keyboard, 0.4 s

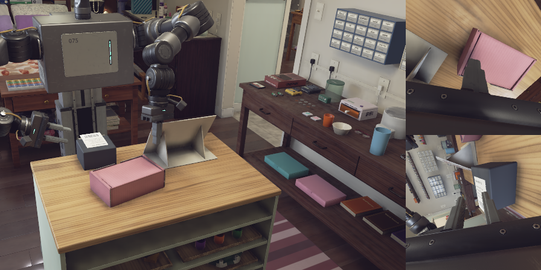R -427 638 1276, 85 35 39, -28 93 -21, 30. L -110 615 1236, -1 98 -18, -59 -15 -79, 0. Base. Camera 771, 3 43 90, 100 -7 0

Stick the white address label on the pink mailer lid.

R> a34 f32 w64 i8 q2 l9 L> d20 r3 w7 k2 e11 l1
